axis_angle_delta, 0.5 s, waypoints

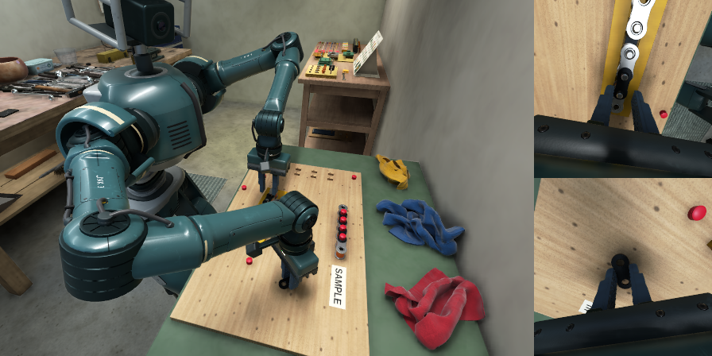R 460 -244 894, 0 0 -100, -69 72 0, 20. L 349 -1 945, 0 0 -100, -99 10 0, 27. Base. Camera 492 -609 1444, -19 78 -59, 97 24 1

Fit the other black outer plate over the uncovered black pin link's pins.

right position: -5.6 8.5 4.2; rotation: -0.01 0.01 1.00 15.8; gripper: 0.0
left position: -3.2 9.1 4.7; rotation: 0.38 -0.18 0.91 0.1
base: 0.0 0.0 0.0
